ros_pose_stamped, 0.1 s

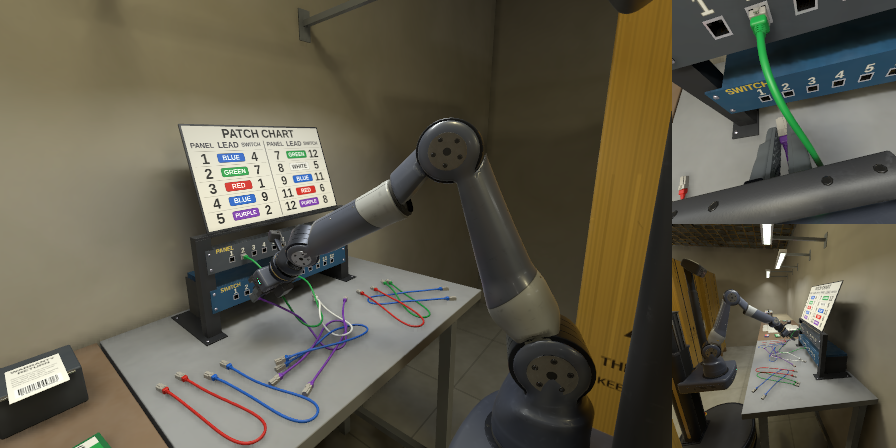R 645 157 950, 73 8 -67, 10 -100 -2, 11. Base. Camera -25 585 1298, 66 -71 -22, -74 -68 -3
pose: {position: {x: 0.6455, y: 0.1570, z: 0.9495}, orientation: {x: -0.914, y: -0.042, z: -0.402, w: 0.027}}
gripper: {position: 0.0106}
base: {forward: 0.0000, left: 0.0000, turn_left: 0.000}

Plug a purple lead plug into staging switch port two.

pose: {position: {x: 0.6629, y: 0.1488, z: 0.9406}, orientation: {x: -0.911, y: -0.025, z: -0.410, w: 0.020}}
gripper: {position: 0.0000}
